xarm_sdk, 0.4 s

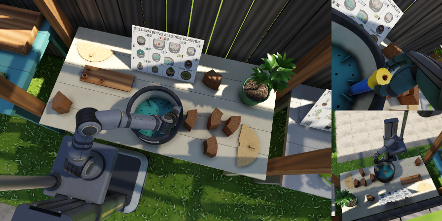R 405 -350 235, 0 -1 -100, 94 -34 0, 35, tips 13 16 105, 20 63 105, 6 63 105. Base. Camera 87 -384 1395, 27 7 -96, 24 -97 0
arm.set_servo_cartesian([404.6, -350.4, 235.3, 180.0, 0.4, 70.0])
arm.set_gripper_position(369)
arm.move_thumb(12.9, 15.7, 104.5)
arm.move_index(20.1, 63.4, 105.1)
arm.move_middle(5.8, 63.3, 105.4)
base.move(0.0, 0.0, 0.0)

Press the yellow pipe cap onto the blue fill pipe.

arm.set_servo_cartesian([404.7, -350.9, 223.2, 179.9, 0.5, 70.0])
arm.set_gripper_position(207)
arm.move_thumb(13.7, 28.2, 102.5)
arm.move_index(19.3, 57.6, 104.6)
arm.move_middle(5.8, 56.7, 103.6)
base.move(0.2, 0.2, 0.0)
